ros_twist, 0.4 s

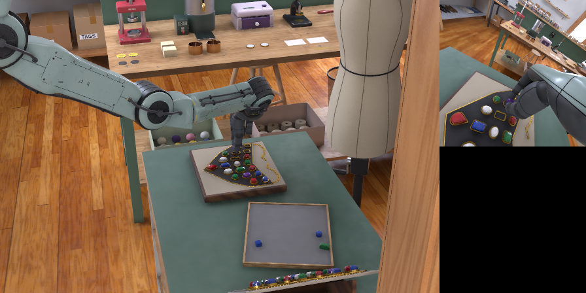R 712 283 61, -11 5 -99, 28 96 1, 2, tips 20 41 148, 21 71 150, 8 53 85, -13 49 75. Camera 53 -1232 993, 32 81 -49, 92 -39 -3

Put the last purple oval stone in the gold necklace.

twist: {linear: {x: 0.000, y: -0.001, z: -0.027}, angular: {x: 0.00, y: 0.00, z: 0.03}}
gripper: {position: 0.000}
thumb: {thumb_x: 0.000, thumb_y: 0.000, thumb_z: 0.000}
index: {index_x: 0.000, index_y: 0.000, index_z: 0.000}
middle: {middle_x: 0.000, middle_y: 0.000, middle_z: 0.000}
ring: {ring_x: 0.000, ring_y: 0.000, ring_z: 0.000}
